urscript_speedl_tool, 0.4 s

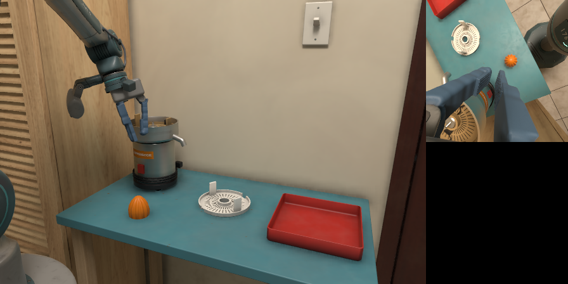R -210 231 837, 31 95 -11, -89 24 -39, 13. Camera 439, 0 28 96, 100 0 0

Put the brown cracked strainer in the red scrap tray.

speedl(in_tool([-0.124, -0.187, -0.119, -0.06, -0.73, 1.29]), a=5)
rq_move(219)
